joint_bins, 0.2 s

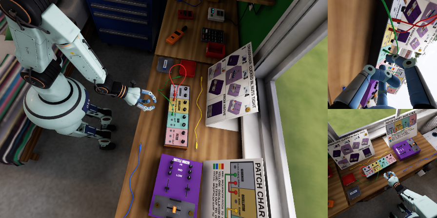R joints 19 13 144 -10 -42 22, 460 -137 1004, 82 -17 -54, 46 -37 81, 26, tips 0 28 102, 15 9 146, -15 9 147. Torso joints 280. Base. Camera 434 -517 1759, 10 42 -90, 99 -10 6

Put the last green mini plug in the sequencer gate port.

111 120 118 134 164 186 47 128 128 128 128 128 128 128 128 128 128 128 128 128
